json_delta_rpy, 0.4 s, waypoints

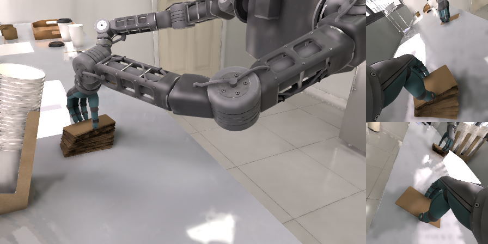R 431 -631 15, 1 1 -100, 39 92 1, 52, tips 15 13 124, 21 78 125, 4 81 125, -12 74 122. L 583 -150 64, 1 -2 -100, -32 95 -2, 52, tips 14 -11 124, 21 -76 125, 4 -79 125, -12 -73 122. Base. Camera 663 710 472, -36 -82 -45, -91 40 0

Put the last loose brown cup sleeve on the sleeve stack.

{"right": {"position": {"x": -1.6, "y": 1.8, "z": 5.1}, "rotation": {"roll": 0.1, "pitch": 0.3, "yaw": 0.1}, "grip": 0.39, "thumb": {"thumb_x": 0.9, "thumb_y": 11.6, "thumb_z": -1.2}, "index": {"index_x": -0.1, "index_y": -5.5, "index_z": -0.3}, "middle": {"middle_x": -0.1, "middle_y": -3.8, "middle_z": -0.2}, "ring": {"ring_x": 0.0, "ring_y": -0.1, "ring_z": 0.0}}, "left": {"position": {"x": -0.6, "y": 1.3, "z": 0.5}, "grip": 0.52, "thumb": {"thumb_x": 1.0, "thumb_y": 0.5, "thumb_z": 0.5}, "index": {"index_x": 0.0, "index_y": -6.5, "index_z": 1.0}, "middle": {"middle_x": 0.0, "middle_y": -6.0, "middle_z": 0.0}, "ring": {"ring_x": 0.0, "ring_y": -11.0, "ring_z": 1.0}}, "base": {"forward": -0.2, "left": 0.0, "turn_left": 0.0}}
